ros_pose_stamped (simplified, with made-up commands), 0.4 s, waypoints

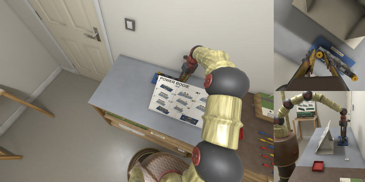R 682 340 115, -1 -1 -100, -84 54 0, 33. Base. Camera 29 241 885, 36 33 -87, 68 -73 0
pose: {position: {x: 0.6815, y: 0.3398, z: 0.1155}, orientation: {x: 0.481, y: -0.877, z: 0.002, w: 0.004}}
gripper: {position: 0.0328}
base: {forward: 0.0000, left: 0.0000, turn_left: 0.000}

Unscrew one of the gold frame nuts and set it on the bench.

pose: {position: {x: 0.6812, y: 0.3399, z: 0.1155}, orientation: {x: 0.593, y: -0.805, z: 0.001, w: 0.003}}
gripper: {position: 0.0158}
